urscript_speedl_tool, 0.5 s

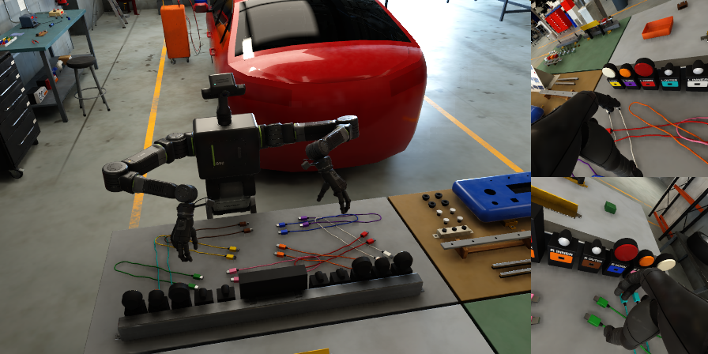R -310 1059 1118, 13 99 -3, -26 0 -96, 50, tips 15 15 124, 23 79 125, 6 79 125, -10 40 66, -22 39 60. L 228 975 1280, -9 99 -10, -76 0 65, 96, tips 15 12 123, 24 -105 124, 6 -106 125, -10 -40 66, -21 -39 60. Base. Camera 1191, -2 55 84, 100 3 0

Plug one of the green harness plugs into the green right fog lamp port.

speedl(in_tool([-0.013, 0.004, 0.150, 0.00, 0.00, 0.03]), a=5) # right
rq_move(191) # right
set_thumb([0.000, 0.015, 0.000]) # right
set_index([0.000, -0.019, 0.000]) # right
set_middle([0.000, -0.018, 0.000]) # right
set_ring([0.000, 0.000, 0.002]) # right
set_little([0.001, 0.000, 0.001]) # right
speedl(in_tool([-0.001, 0.000, 0.000, 0.00, 0.00, 0.00]), a=5) # left
rq_move(0) # left
set_thumb([0.000, 0.000, 0.000]) # left
set_index([0.000, 0.000, 0.000]) # left
set_middle([0.000, 0.000, 0.000]) # left
set_ring([0.000, 0.000, 0.000]) # left
set_little([0.000, 0.000, 0.000]) # left
set_base([0.000, 0.000, 0.000])
